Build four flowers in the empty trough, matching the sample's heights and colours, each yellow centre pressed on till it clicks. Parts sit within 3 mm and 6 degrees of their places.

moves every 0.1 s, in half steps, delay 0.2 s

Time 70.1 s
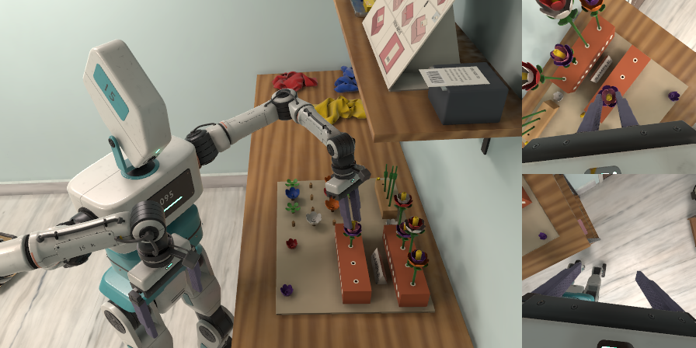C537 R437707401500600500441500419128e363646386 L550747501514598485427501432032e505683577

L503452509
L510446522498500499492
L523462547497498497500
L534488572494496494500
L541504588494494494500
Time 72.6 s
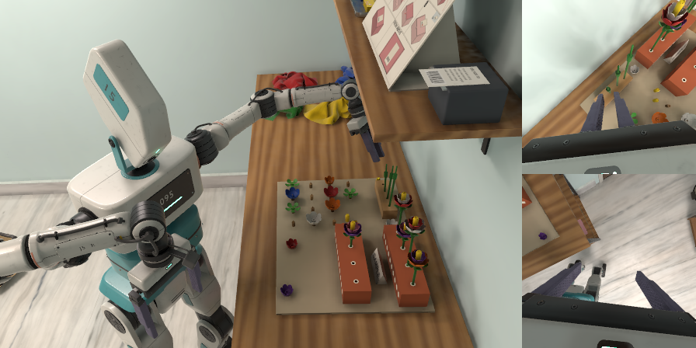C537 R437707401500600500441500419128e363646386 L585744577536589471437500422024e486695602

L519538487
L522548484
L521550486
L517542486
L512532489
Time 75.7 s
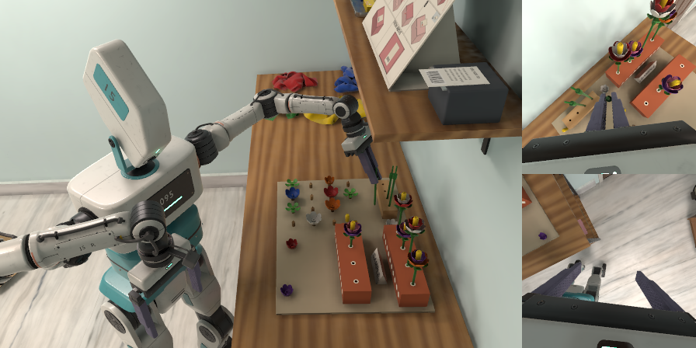C537 R437707401500600500441500419128e363646386 L574738537536589471438500422013e489694600

L465490397e530480465
L465492399500500500500e535480456
L465494399e533476454
L463498398
L463500398
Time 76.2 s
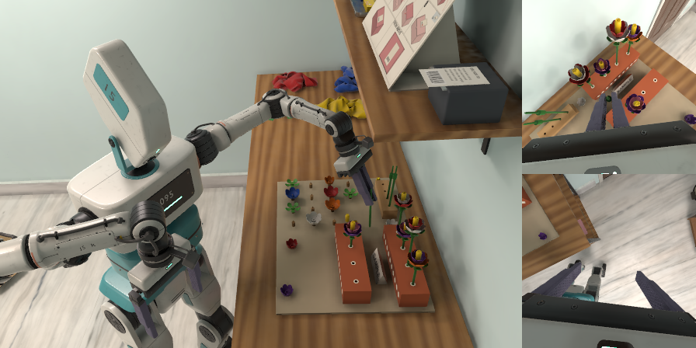C537 R437707401500600500441500419128e363646386 L566736512536589471438500422013e497689591

L462506400
L460510399
L460512401
L463512411e522480431
L468514423e517484438
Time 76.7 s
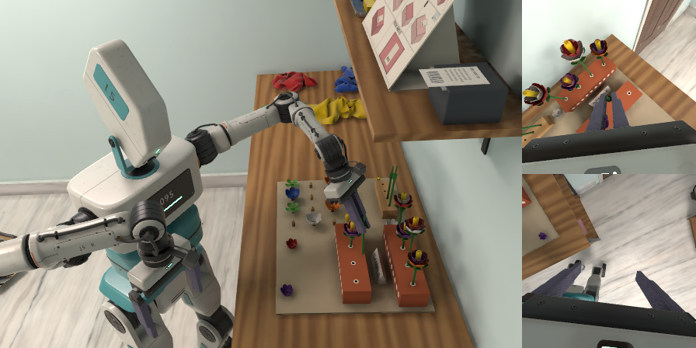C537 R437707401500600500441500419128e363646386 L554737481536589472438500422013e507684574

L478518449
L489524476
L498516493
L499506497
hold
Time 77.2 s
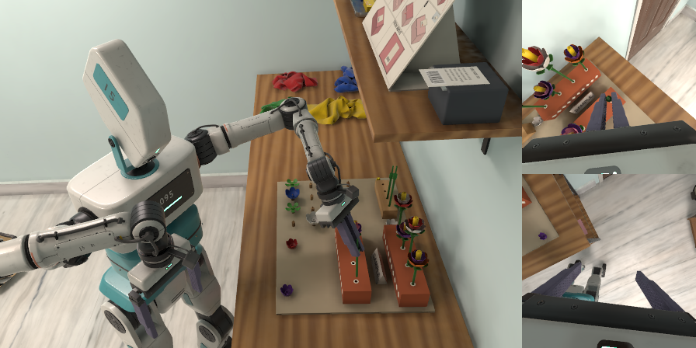C537 R437707401500600500441500419128e363646386 L548742467536589471438500422013e511682561

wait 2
L500502500
L499506502
L499510502
L500512500
L500510500
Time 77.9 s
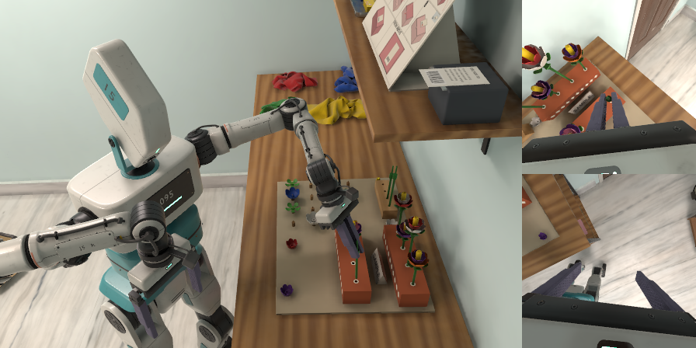C537 R437707401500600500441500419128e363646386 L548744467536589471438500422013e511683560

L500510500
L500510500
L500512500
L500512500
L500510500
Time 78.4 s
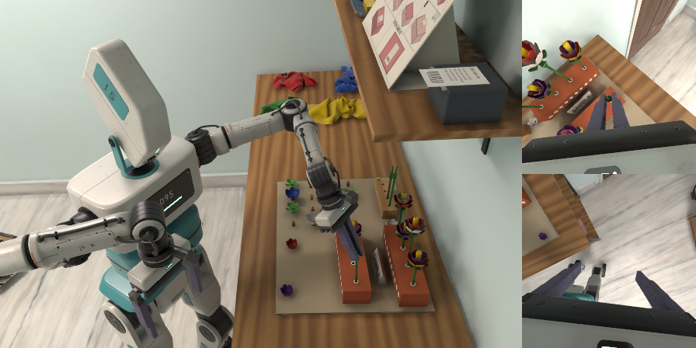C537 R437707401500600500441500419128e363646386 L548746467536589471437500422013e511684560

L500510500
L500510500
L502510501
L502510501
L500512500
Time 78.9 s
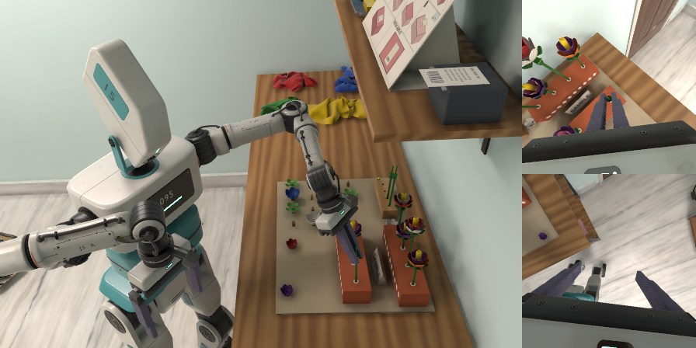C537 R437707401500600500441500419128e363646386 L548749467536589471438500422013e512685560

L500512500
L500510500
L500510500
L500510500
L500510500
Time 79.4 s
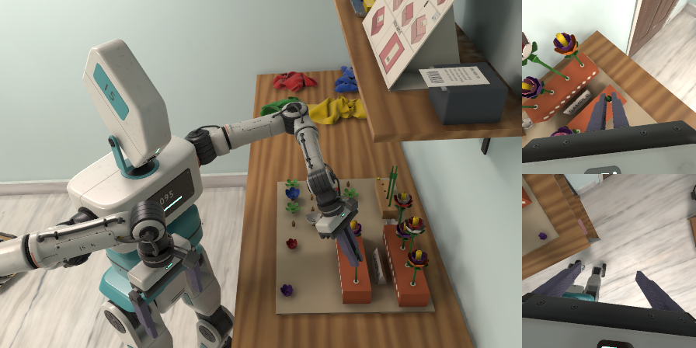C537 R437707401500600500441500419128e363646386 L548752467536589471438500422013e512686560

L502510501
L502508501500500500511
L500504500
L500502500
hold
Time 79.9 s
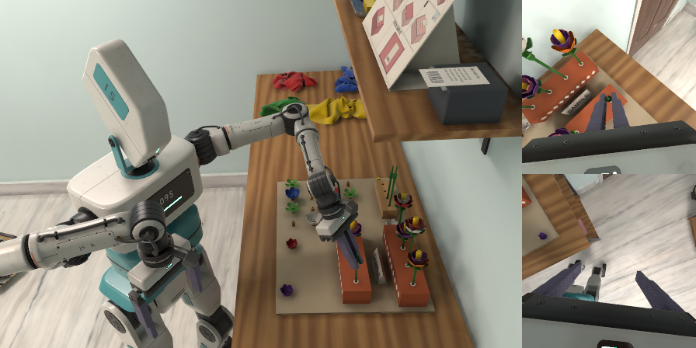C537 R437707401500600500441500419128e363646386 L548755467536589471437500422013e512687560

hold
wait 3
L494486505
L488472511
L478458523
L469452538502500501540e485480539
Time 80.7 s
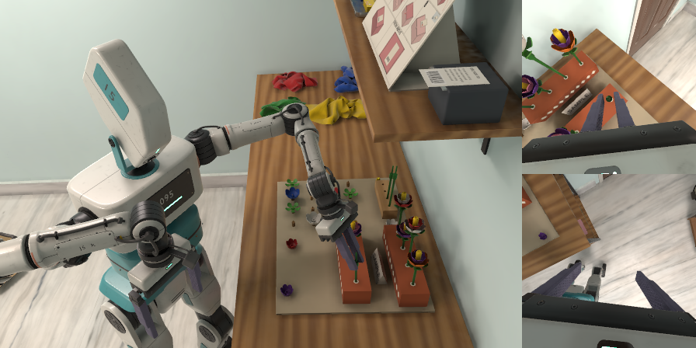C537 R437707401500600500441500419128e363646386 L548754467536589471437500422024e512687561

L463468564503502503540e478484556
L459492584506504506540e473504573
L458508594508504509540e467514578
L459514596508504509540
L459516596508506509525
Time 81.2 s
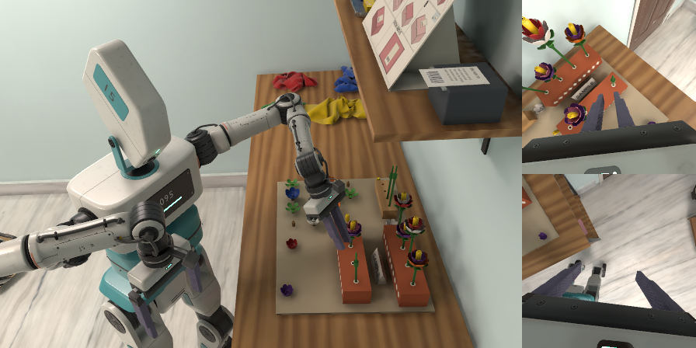C537 R437707401500600500441500419128e363646386 L541745478535589472437500422024e507685574

L459514598508506509500
L459516598510504509500
L459520596510504509500
L459524596508504509500
L459526596508504507500
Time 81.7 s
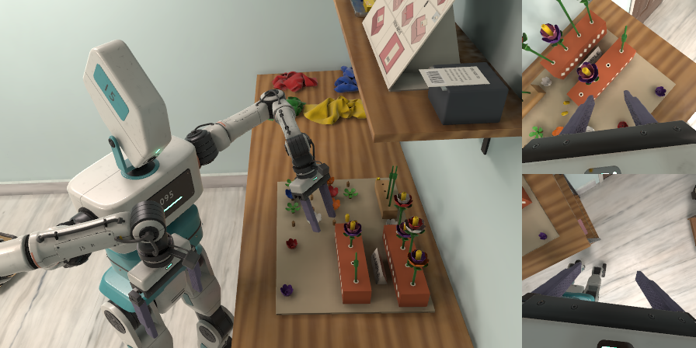C537 R437707401500600500441500419128e363646386 L529749504527593476433500426070e494692595

L460528594508504507500
L460532594510504509500e418538548
L460534594510504509500
L462532593508504509500
L462532593508504507500
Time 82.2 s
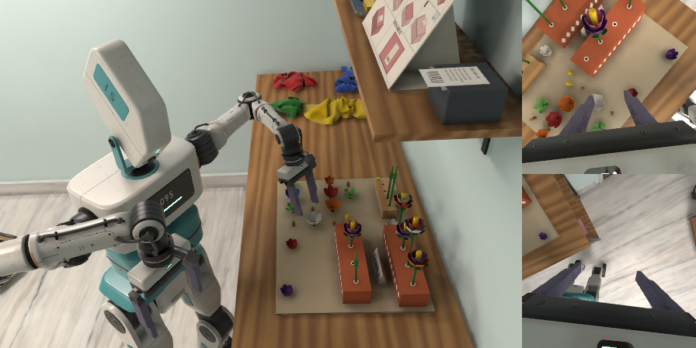C537 R437707401500600500441500419128e363646386 L517756533519597483430501429070e472702612

L461534590508504507500e407524521
L467540580508504507500e420516515
L473544565506504506500e439508506
L485542539e463502503
L493534517e483498501
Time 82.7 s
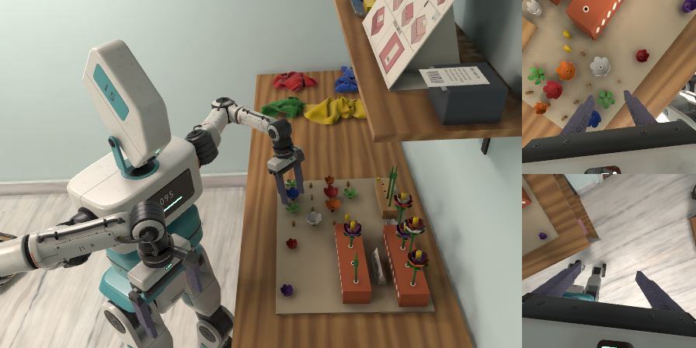C537 R437707401500600500441500419128e363646386 L506766557512599488427500432070e447709618

L499518504e496498501
Le503500499
hold
hold
L505500497
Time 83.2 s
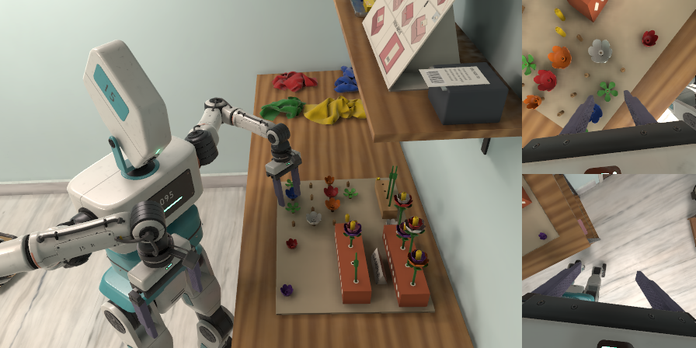C537 R437707401500600500441500419128e363646386 L504773562510599490426500432070e441709619

L510500495
L513502493
L511502493
L508500496
hold
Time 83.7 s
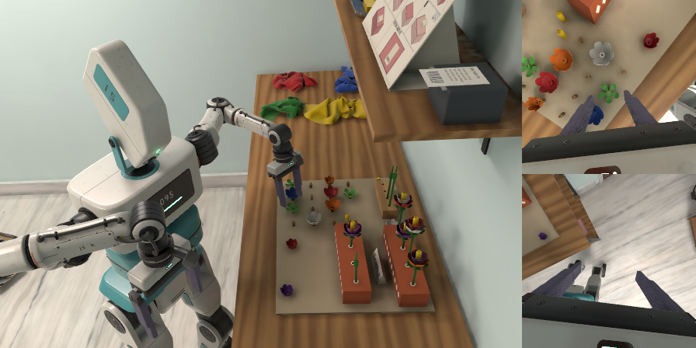C537 R437707401500600500441500419128e363646386 L506773561510599490426500432070e444709619

hold
hold
L498510499
L498520499
L498528499
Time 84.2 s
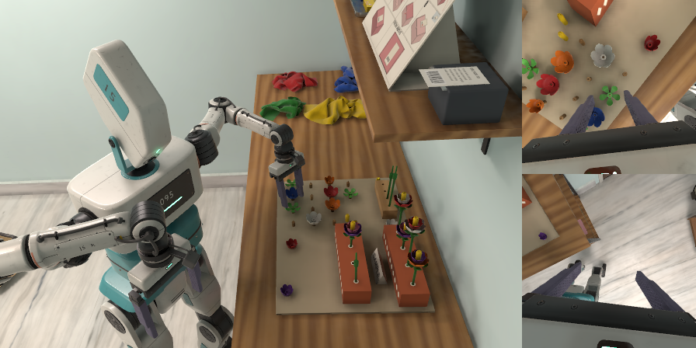C537 R437707401500600500441500419128e363646386 L507773561510599490426500432070e445708619

L500532500e501506498
L500530500
L500522500
hold
hold
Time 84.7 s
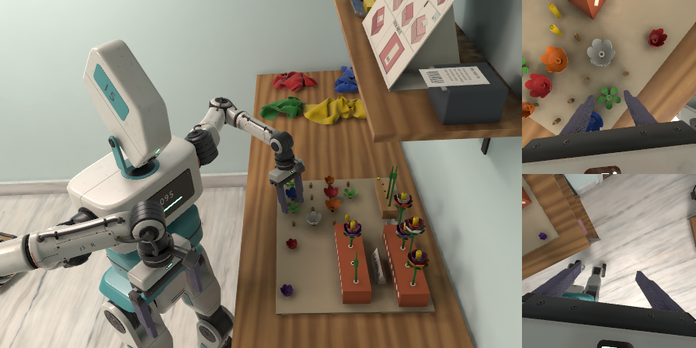C537 R437707401500600500441500419128e363646386 L507781561510599490426500432070e445709619

L500500500
L500502500499500502484
hold
hold
hold
hold
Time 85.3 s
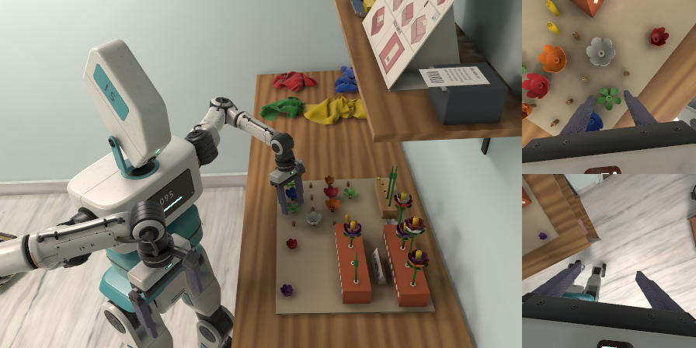C537 R437707401500600500441500419128e363646386 L507782561509599490426500432070e445709619

hold
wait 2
L500486500
L500472500
L500456500
L501446496e504502499
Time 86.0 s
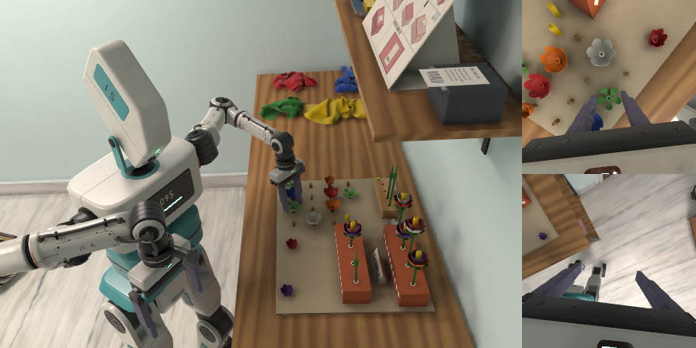C537 R437707401500600500441500419128e363646386 L507781561509599490426500432056e445708619

L510448476e533502494
L521454452e566490489
L530462430e595482479
L535466415
L540466408
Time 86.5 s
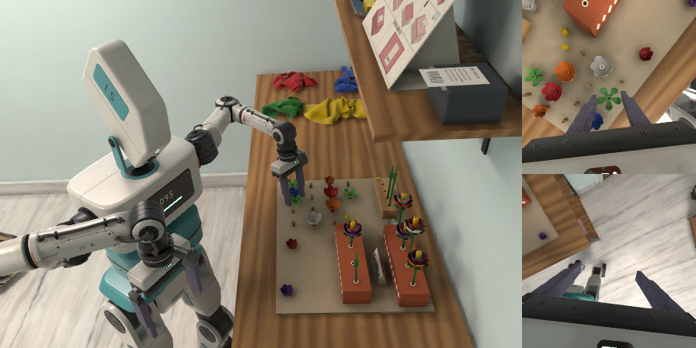C537 R437707401500600500441500419128e363646386 L510767554509599490426500432056e452707618

L540468408
L539468410
L539468410
L539468410
L539466410
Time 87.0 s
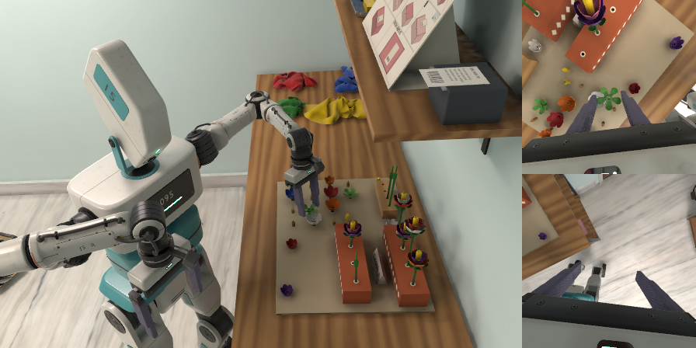C537 R437707401500600500441500419128e363646386 L520758529509599490427500432056e481698606

L539466410e565458420
L539468410
L541468410
L539468410
L539466410
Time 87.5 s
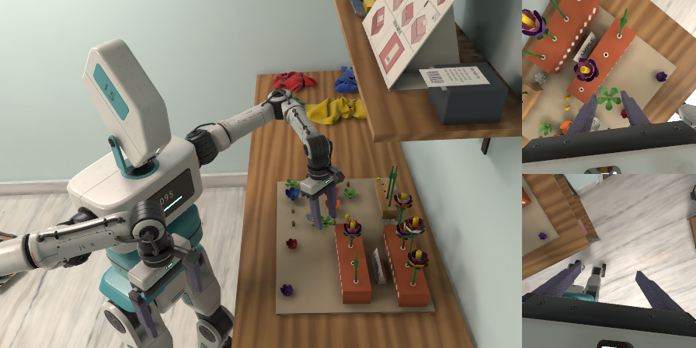C537 R437707401500600500441500419128e363646386 L530750507509599490426500432056e501687585

L539466410e526466410
L539468410e521470406
L538468411
L533476422
L528484438
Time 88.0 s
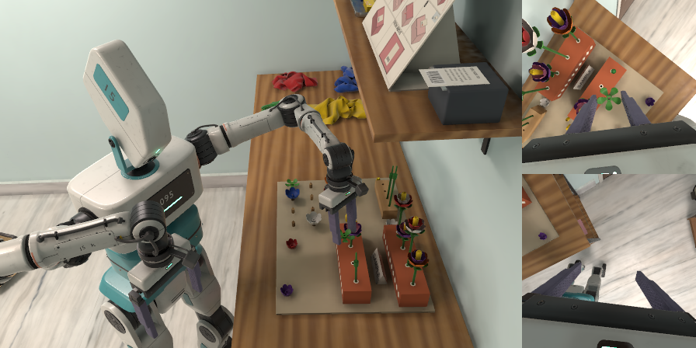C537 R437707401500600500441500419128e363646386 L542740480509599490426500432056e511679560

L518502462
L509516484
L506516495
L503506499
hold
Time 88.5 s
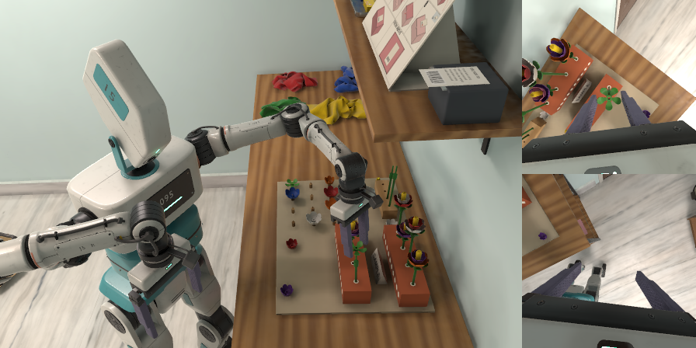C537 R437707401500600500441500419128e363646386 L547739468509599490426500432056e512678544

hold
hold
L499504502
L497508501
L497510501
L499512502
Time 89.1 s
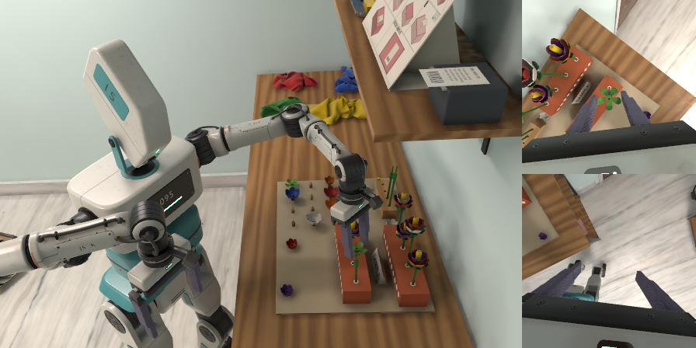C537 R437707401500600500441500419128e363646386 L547740468509599490426500432056e513679544

L500512500
L500512500
L500510500
L502510501
L503510499
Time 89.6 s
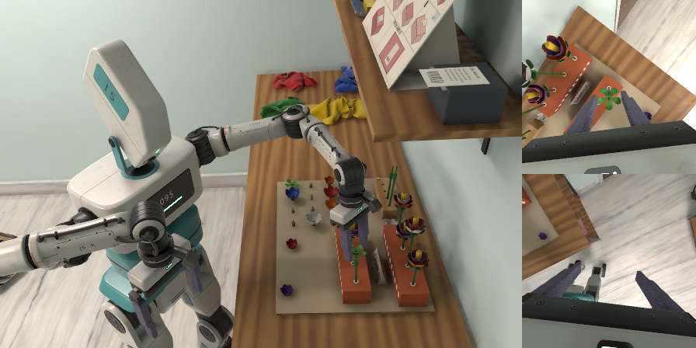C537 R437707401500600500441500419128e363646386 L547742468509599490426500432056e513680545

L503512499
L500512500
L500512500
L500510500
L501510498
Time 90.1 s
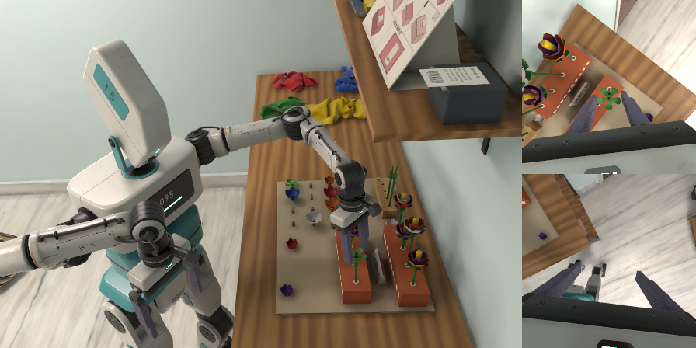C537 R437707401500600500441500419128e363646386 L547746468509599490426500432056e513681545

L501510498e499494497
L501510498e499494497
L501508498e501502498
L500510500500500500512
hold
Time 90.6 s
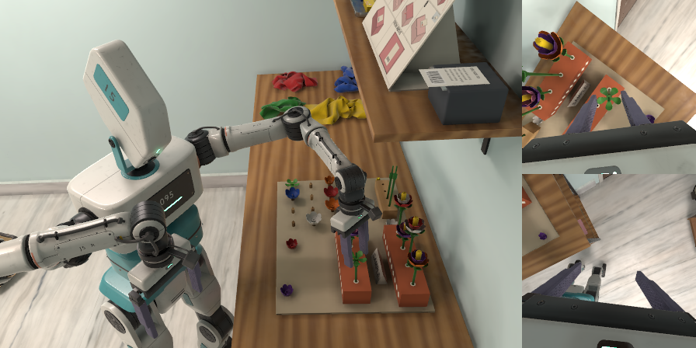C537 R437707401500600500441500419128e363646386 L548749468509599490426500432056e513681544

hold
hold
hold
hold
L500484500
L499466502
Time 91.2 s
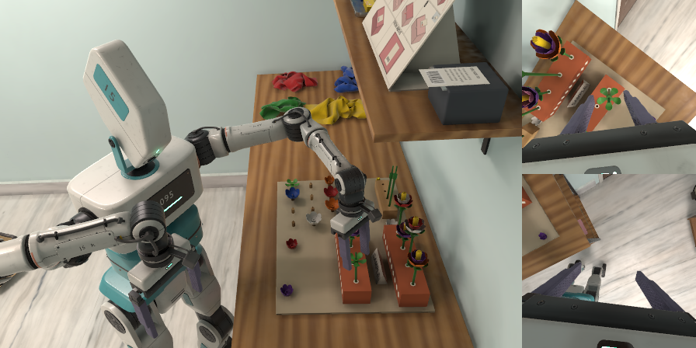C537 R437707401500600500441500419128e363646386 L547750467509599490426500432068e513682544

L500450513
L499446529
L496464560
L495494589
L497512604e485510596
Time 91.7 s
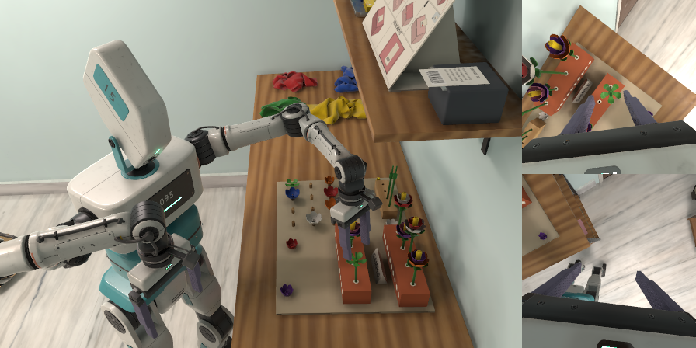C537 R437707401500600500441500419128e363646386 L548740470510599490427500432068e512679547

L495520608
L494526607
L494532607
L494536605502498501500
L494540605
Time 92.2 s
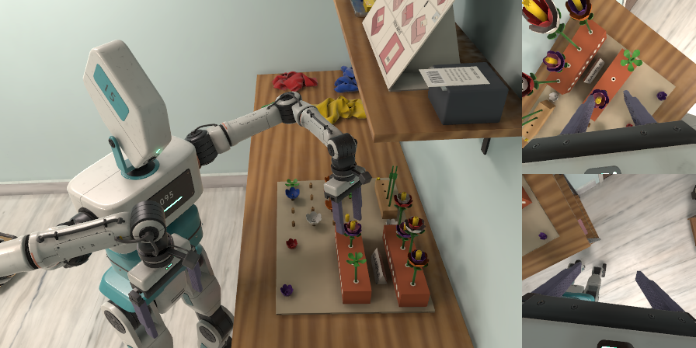C537 R437707401500600500441500419128e363646386 L546743497510599489426500432068e507683572

L495542603
L495542603
L495540603
L495540603
L497540604
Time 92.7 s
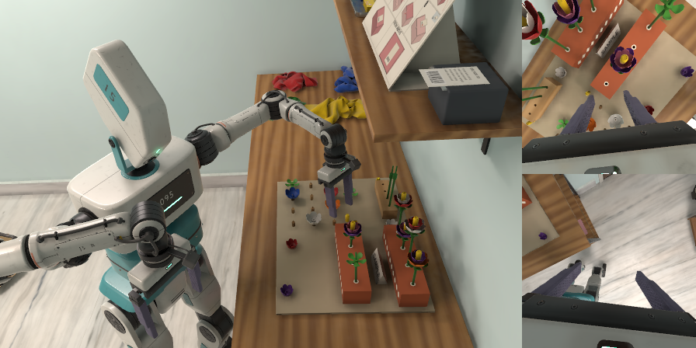C537 R437707401500600500441500419128e363646386 L544753526510599490427500432068e495692594

L495542601
L496546593
L496550578e454518527
L498546547e474512515
L500536519e490506505
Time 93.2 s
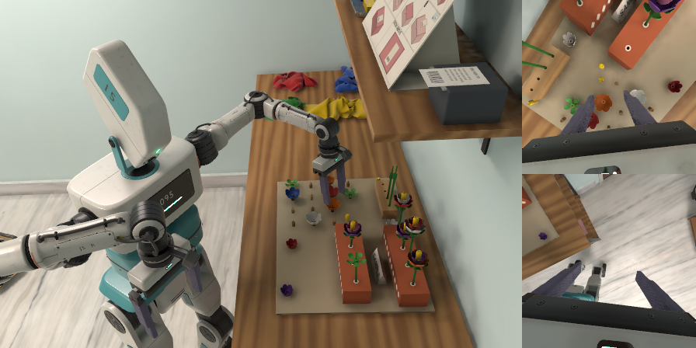C537 R437707401500600500441500419128e363646386 L543764551510599490427500432068e478699608

L501522504
hold
hold
hold
hold
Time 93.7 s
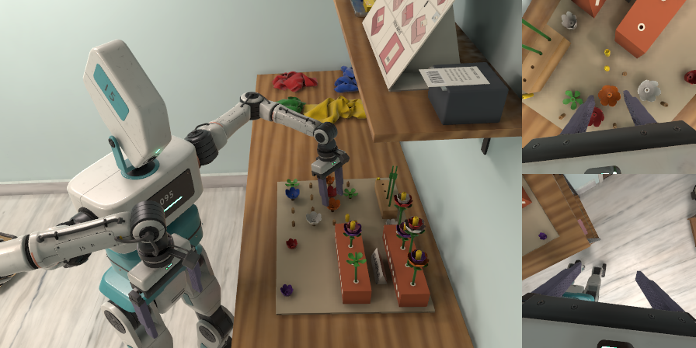C537 R437707401500600500441500419128e363646386 L543773560510599490427500432068e475701610

L500510500
L498522499
L500526500
L500524500
L500516500
hold
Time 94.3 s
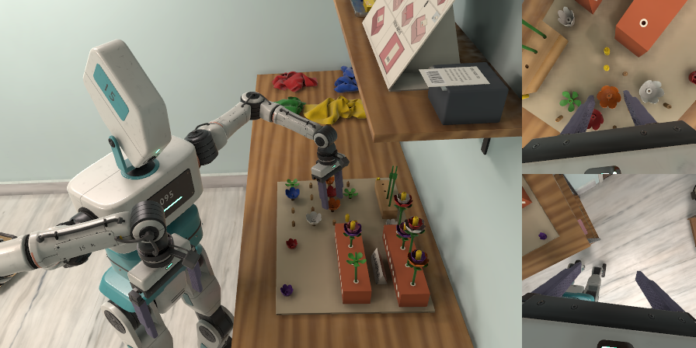C537 R437707401500600500441500419128e363646386 L543777560510599490427500432068e475700610

hold
L500498500500500500486
hold
L500500500
hold
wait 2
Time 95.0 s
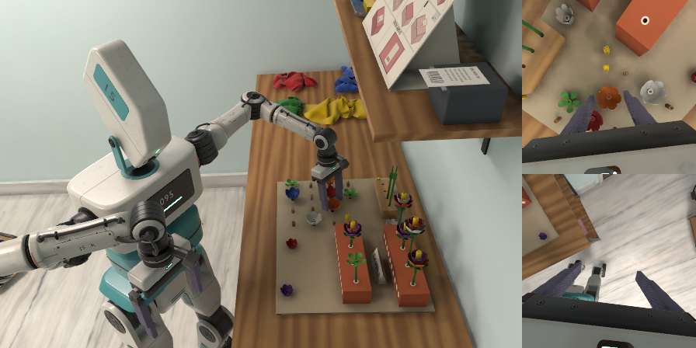C537 R437707401500600500441500419128e363646386 L542779560510599490427500432065e476700610

hold
L500500500500500500497
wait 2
L500488500
L500472500
L501454498
L500442494
L501438471
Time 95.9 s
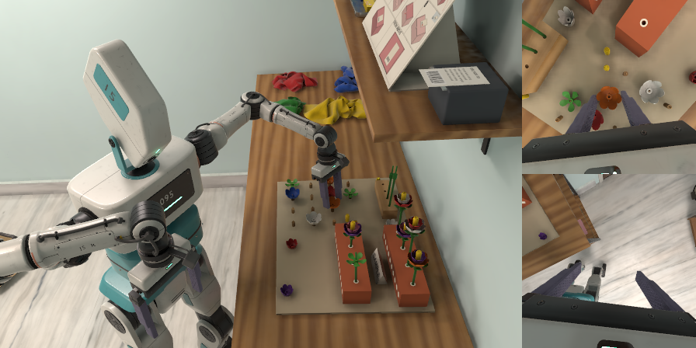C537 R437707401500600500441500419128e363646386 L543776560510599490427500432056e475700610

L503440444
L504444422
L503446411
L504446409
L504446409
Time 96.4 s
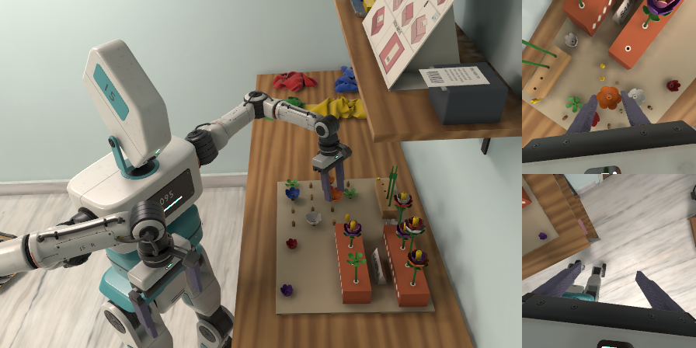C537 R437707401500600500441500419128e363646386 L543760549510599490427500432056e481698606

L504448407
L504450407e550462440
L505454405
L503458403
L503468398
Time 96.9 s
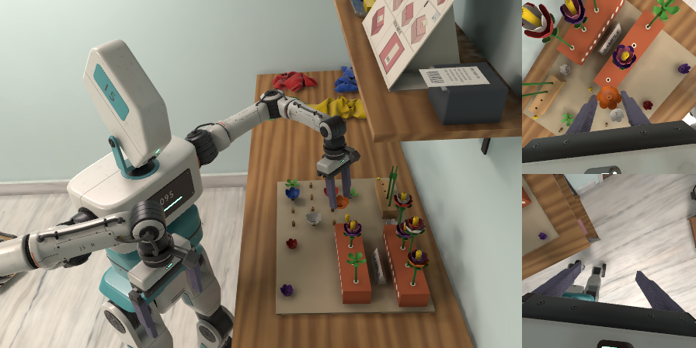C537 R437707401500600500441500419128e363646386 L544745524509599490427500432056e496690592

L505472397
L505478397
L505482397e525470414
L506484395
L505484397
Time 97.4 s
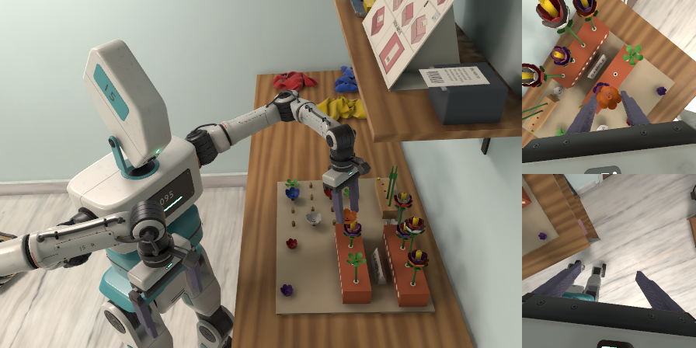C537 R437707401500600500441500419128e363646386 L545736496509599491427500432056e508681570

L503490411
L504496428
L502510454
L501520477
L502516492
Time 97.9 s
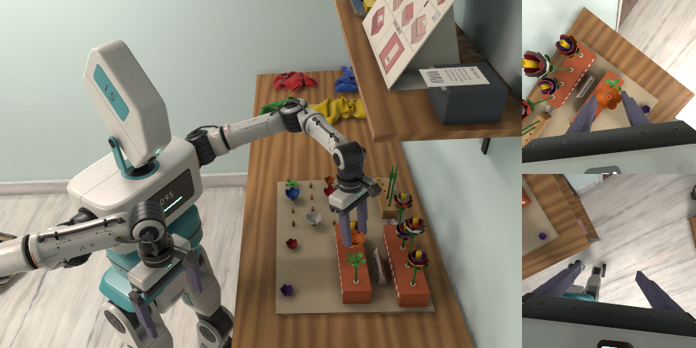C537 R437707401500600500441500419128e363646386 L547733471509599491427500432056e512676546

hold
hold
hold
L499502502
L499506502
L499508502
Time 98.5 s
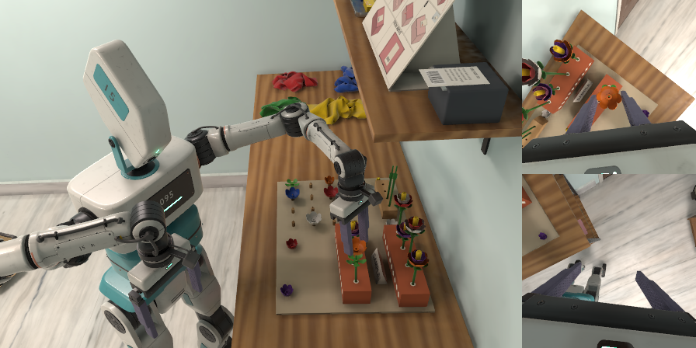C537 R437707401500600500441500419128e363646386 L547736468510599490427500432056e512678544

L500510500
L500510500
L500510500
L500510500
L500510500
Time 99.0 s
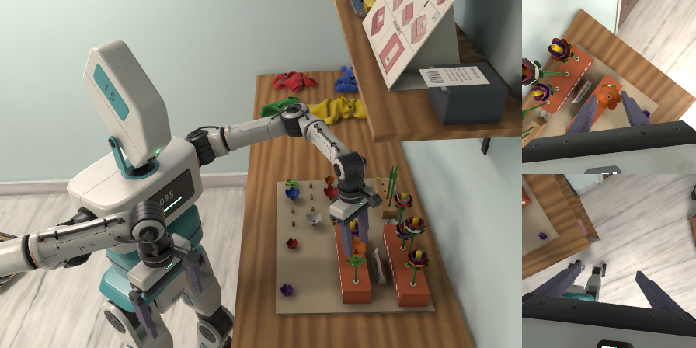C537 R437707401500600500441500419128e363646386 L547738468510599490427500432056e512679544

L500510500
L501510498
L501510498
L503510499
L502510501
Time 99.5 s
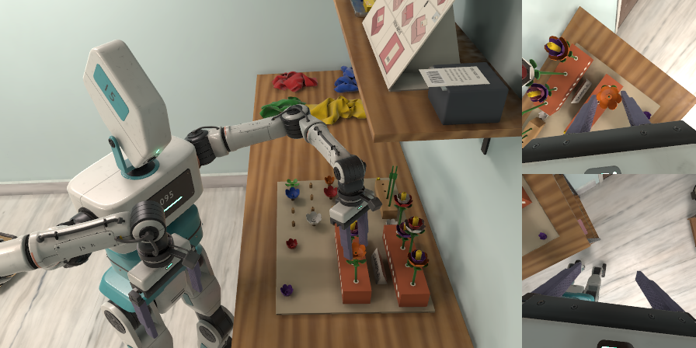C537 R437707401500600500441500419128e363646386 L547741468510599490427500432056e513680544

L500510500
L501510498e498494499
L501508498e498494499
L501504498500500500512e500502500
hold
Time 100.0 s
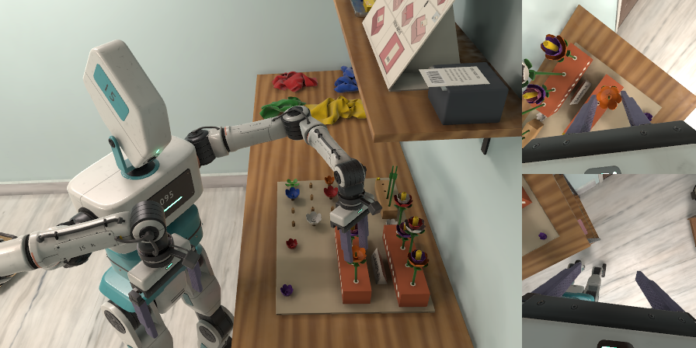C537 R437707401500600500441500419128e363646386 L547744468509599490427500432056e513680544

hold
hold
hold
hold
hold
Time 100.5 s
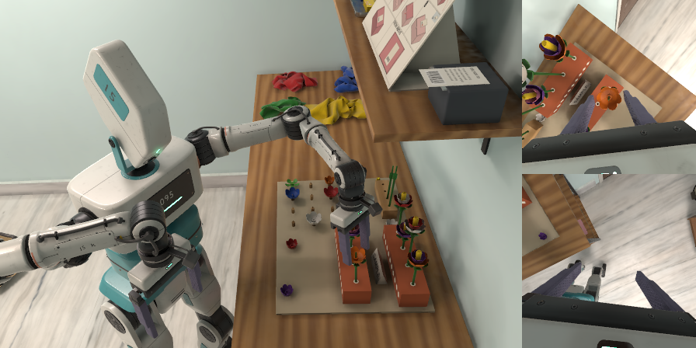C537 R437707401500600500441500419128e363646386 L547745467509599490427500432068e513681544

hold
L500486500
L499470502
L494456500
L481454500
L460476502
L440508504500500500484
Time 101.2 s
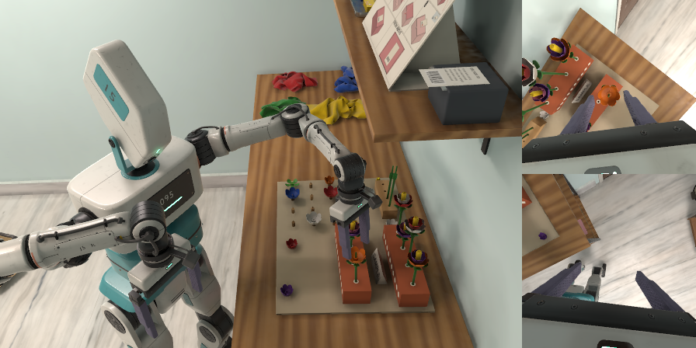C537 R437707401500600500441500419128e363646386 L547739468510599490427500432068e512678544

L425534506e499502529
L417546505e500506527
L412552506e501510517
L414560507
L417564505
